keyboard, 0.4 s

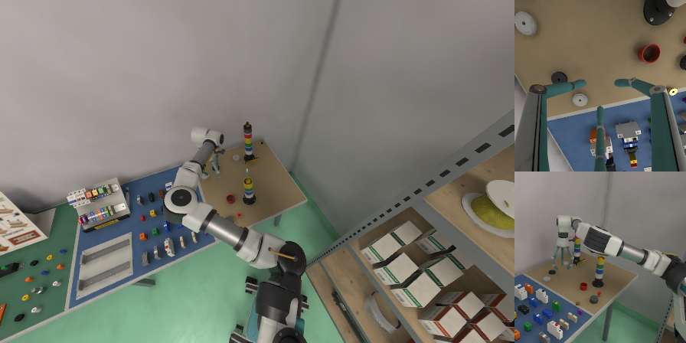R -258 830 608, 0 100 0, -32 0 -95, 65, tips 0 -39 199, 34 19 199, -34 20 199. Base. Head -74 53. Camera 948, 0 80 60, 100 0 0

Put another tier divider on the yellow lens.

> a61 f50 w37 q3
